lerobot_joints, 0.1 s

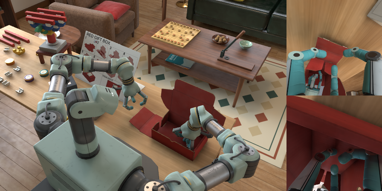R joints 80 26 -95 91 -121 77 54, 542 -56 758, 10 25 -96, -98 18 -6, 10, tips 0 1 146, 16 10 108, -16 10 109. L joints 92 50 -101 98 -107 80 79, 526 239 830, 8 -23 -97, 56 81 -15, 46, tips 0 33 134, 26 -15 133, -26 -15 133. Torso joints 276. Base. Camera -249 -412 1806, 59 46 -67, 62 -79 0
{"right_j1.pos": 79.5, "right_j2.pos": 26.5, "right_j3.pos": -94.8, "right_j4.pos": 90.8, "right_j5.pos": -120.7, "right_j6.pos": 76.7, "right_j7.pos": 53.6, "right_grip.pos": 7, "right_thumb_x.pos": 0.0, "right_thumb_y.pos": 0.5, "right_thumb_z.pos": 145.9, "right_index_x.pos": 16.4, "right_index_y.pos": 9.6, "right_index_z.pos": 108.2, "right_middle_x.pos": -16.0, "right_middle_y.pos": 9.7, "right_middle_z.pos": 108.6, "left_j1.pos": 92.1, "left_j2.pos": 49.9, "left_j3.pos": -100.5, "left_j4.pos": 97.7, "left_j5.pos": -106.6, "left_j6.pos": 80.4, "left_j7.pos": 79.4, "left_grip.pos": 33, "left_thumb_x.pos": 0.0, "left_thumb_y.pos": 33.0, "left_thumb_z.pos": 134.5, "left_index_x.pos": 26.1, "left_index_y.pos": -14.9, "left_index_z.pos": 132.9, "left_middle_x.pos": -26.4, "left_middle_y.pos": -14.9, "left_middle_z.pos": 132.8, "t1.pos": 275.5, "forward.pos": 0.0, "left.pos": 0.0, "turn_left.pos": 0.0}

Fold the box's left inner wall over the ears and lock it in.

{"right_j1.pos": 78.7, "right_j2.pos": 26.2, "right_j3.pos": -95.1, "right_j4.pos": 90.0, "right_j5.pos": -120.9, "right_j6.pos": 76.2, "right_j7.pos": 53.5, "right_grip.pos": 13, "right_thumb_x.pos": 0.0, "right_thumb_y.pos": -12.7, "right_thumb_z.pos": 152.9, "right_index_x.pos": 16.4, "right_index_y.pos": 9.7, "right_index_z.pos": 108.4, "right_middle_x.pos": -16.1, "right_middle_y.pos": 9.9, "right_middle_z.pos": 108.5, "left_j1.pos": 89.7, "left_j2.pos": 49.5, "left_j3.pos": -99.7, "left_j4.pos": 97.1, "left_j5.pos": -107.7, "left_j6.pos": 80.1, "left_j7.pos": 91.4, "left_grip.pos": 32, "left_thumb_x.pos": 0.0, "left_thumb_y.pos": 31.2, "left_thumb_z.pos": 132.9, "left_index_x.pos": 26.4, "left_index_y.pos": -15.1, "left_index_z.pos": 132.4, "left_middle_x.pos": -26.6, "left_middle_y.pos": -15.0, "left_middle_z.pos": 132.4, "t1.pos": 275.2, "forward.pos": 0.0, "left.pos": 0.0, "turn_left.pos": 0.0}
